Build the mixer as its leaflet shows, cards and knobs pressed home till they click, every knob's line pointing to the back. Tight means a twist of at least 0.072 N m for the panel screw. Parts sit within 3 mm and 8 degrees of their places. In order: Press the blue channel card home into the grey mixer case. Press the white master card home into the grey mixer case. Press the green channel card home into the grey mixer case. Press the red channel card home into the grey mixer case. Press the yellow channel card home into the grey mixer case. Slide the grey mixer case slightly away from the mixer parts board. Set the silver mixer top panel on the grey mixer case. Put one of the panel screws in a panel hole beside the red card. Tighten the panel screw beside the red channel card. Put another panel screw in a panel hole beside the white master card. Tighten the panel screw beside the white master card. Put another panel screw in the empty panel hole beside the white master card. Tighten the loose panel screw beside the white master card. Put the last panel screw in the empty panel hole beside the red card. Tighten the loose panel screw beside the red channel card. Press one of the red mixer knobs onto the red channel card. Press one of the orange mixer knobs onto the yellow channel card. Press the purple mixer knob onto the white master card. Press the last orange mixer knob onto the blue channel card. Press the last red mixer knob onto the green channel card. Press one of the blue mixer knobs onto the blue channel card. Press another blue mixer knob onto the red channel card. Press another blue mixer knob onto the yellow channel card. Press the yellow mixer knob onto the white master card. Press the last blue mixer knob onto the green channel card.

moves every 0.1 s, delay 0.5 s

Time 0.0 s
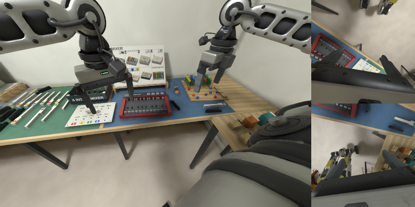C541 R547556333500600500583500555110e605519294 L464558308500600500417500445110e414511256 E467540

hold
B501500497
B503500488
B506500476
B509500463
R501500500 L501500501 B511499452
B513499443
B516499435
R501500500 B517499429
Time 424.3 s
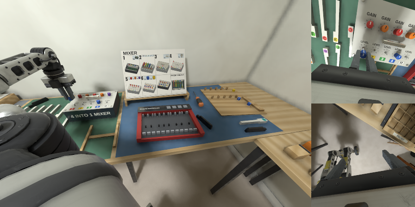C538 R616558206500600500577500436110e596522140 L381583362500600500599500514018e388535290 E540537

L500522500
L500519500
L500517500
L500515501
L500515500
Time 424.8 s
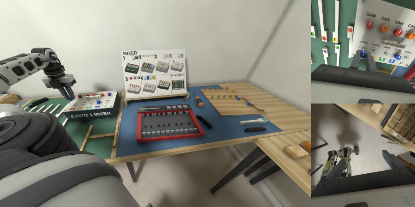C538 R616558206500600500577500436110e596523140 L381585362500600500599500514018e388535290 E540537

hold
hold
hold
L499505500
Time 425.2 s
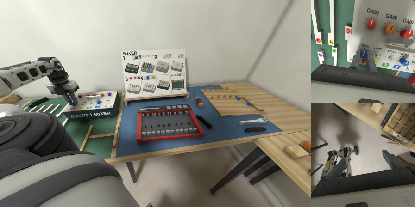C538 R616558207500600500577500436110e595523140 L381593362500600501599500514018e387535290 E540537

L499499500
L499498500
L500497500500500500511
hold
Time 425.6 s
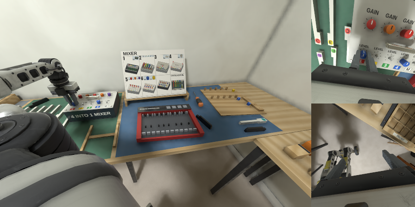C537 R616558207500600500577500436110e595523141 L381593362500600501599500514018e387535290 E540537

hold
L500500500
L500499501e499504501
L500489500
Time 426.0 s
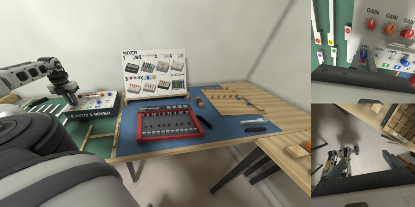C538 R616557206500600500577500436110e596522140 L381593362501600500599499514018e388535290 E540537

L504479499500501500500
L523481492500504500503
L543489486500508500500
L556495482500510500500e495501488
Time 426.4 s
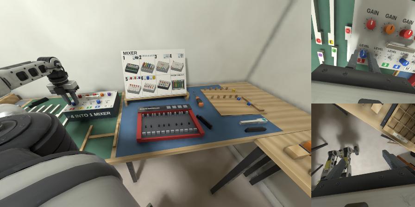C538 R616558206500600500577500436110e596522140 L381592362500600500599500514029e388536290 E540537

L561499480499511500500e497503492
L562501479499511500500e499502498
L563501479499511500500e501501503
L564500481500511499500e504501510
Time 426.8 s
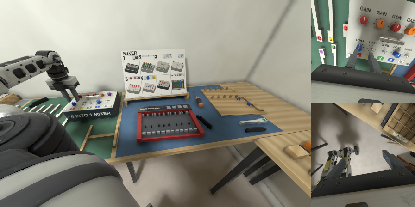C538 R616558206500600500577500436110e596522140 L388586360500600501600500510032e387535288 E540537

L564500483500511499500e507501518
L564501486500511499500
L565501490499512499500
L565500494499512499500
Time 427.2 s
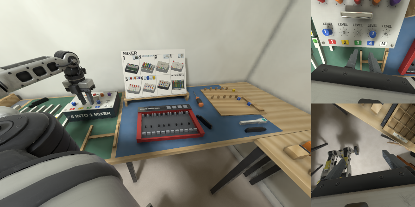C538 R616558206500600500577500436110e596522140 L416585350499600500600501492032e386536285 E540537

L564500498500512500500
L561500501500511500500
L556500504500510499500
L542500504500508499500
